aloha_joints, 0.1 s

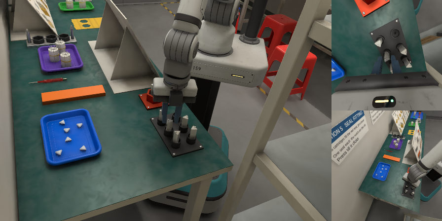R joints 10 30 119 0 31 -26, 510 -81 69, 0 0 -100, -29 96 -1, 24. Torso joints 488. Camera 1114 -19 579, -77 -10 -62, -20 97 10
[0.177, 0.516, 2.074, -0.008, 0.549, -0.459, 0.22, 0.488]

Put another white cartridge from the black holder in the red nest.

[0.177, 0.516, 2.073, -0.008, 0.549, -0.459, 0.13, 0.488]
